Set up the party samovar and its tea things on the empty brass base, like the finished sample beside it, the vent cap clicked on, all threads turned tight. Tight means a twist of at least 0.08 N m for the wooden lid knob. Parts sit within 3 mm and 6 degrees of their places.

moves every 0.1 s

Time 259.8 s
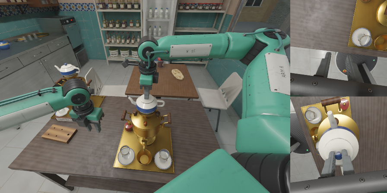C541 R503590353499600500511500599014e596531347 L445614325499600500599501486032e369561271 E473540

hold
hold
R500500499500500500517
hold
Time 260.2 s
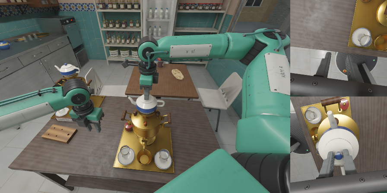C541 R503590353500600500511500599030e596531347 L445614325499600500599501486032e369561271 E473540

hold
R499499498
R499498498
R500491498
R500483499
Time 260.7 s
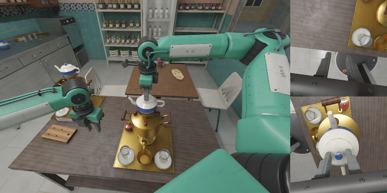C541 R503589353499600500511500599031e596531347 L445614325499600500599501486032e369561271 E473540

R501472503500502500500e498489497
R504466509500504500500e499487495
R511474525500509499500e503494496
R517488543500514499500e506502498
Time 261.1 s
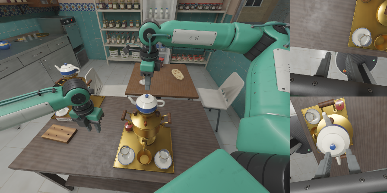C541 R505577360500600500518500598031e597527345 L445614325499600500599501486032e369561272 E473540

R521501554500518500500e506507500
R523508559500520500500e503509502
R524511559500521500500e499509504
R524511559501521500500e496508505
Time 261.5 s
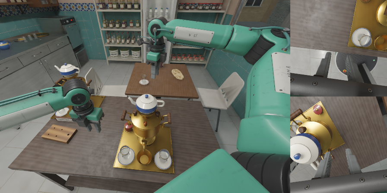C541 R515580384500600499546501589031e599531345 L445614325499600500599501486032e368561271 E473540

R523511559501521500500
R522511558501520499500
R518517547501516499500
R513521534501512500500
